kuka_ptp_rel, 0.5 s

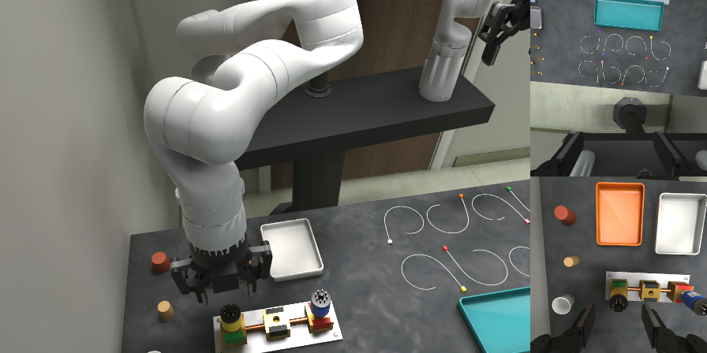R joints 24 66 88 68 113 -97 -138, 644 -401 135, 1 0 -100, 5 100 0, 60. L joints 23 15 -3 80 1 86 154, 441 152 320, 0 0 -100, 0 -100 0, 85. Camera 974 -413 691, -69 16 -71, 25 97 -2

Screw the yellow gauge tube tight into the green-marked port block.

R: PTP_REL {A1 3.00, A2 -4.53, A3 2.62, A4 4.14, A5 4.12, A6 -1.86, A7 2.46}
